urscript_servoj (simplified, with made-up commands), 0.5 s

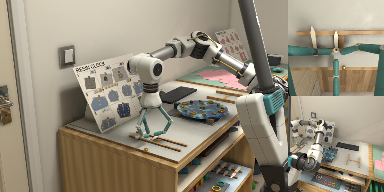R joints 139 -9 -101 82 -58 81 112, 447 243 853, 0 0 -100, -89 46 0, 25, tips 0 -19 168, 17 10 167, -16 9 168. Torso joints 121. Base. Camera -286 1205 1418, 59 -75 -30, -78 -62 0
servoj([2.4338, -0.1496, -1.7594, 1.4243, -1.0174, 1.4071, 1.9538])
rq_move(218)
set_thumb([0.000, -0.019, 0.168])
set_index([0.017, 0.010, 0.167])
set_middle([-0.016, 0.009, 0.168])
set_torso([0.121])
set_base([0.000, 0.000, 0.0000])

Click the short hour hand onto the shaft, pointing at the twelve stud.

servoj([2.4085, -0.1446, -1.7796, 1.4564, -1.0426, 1.3736, 1.9625])
set_thumb([0.000, -0.020, 0.167])
set_index([0.016, 0.009, 0.167])
set_middle([-0.017, 0.009, 0.168])
set_base([0.000, 0.000, -0.0001])
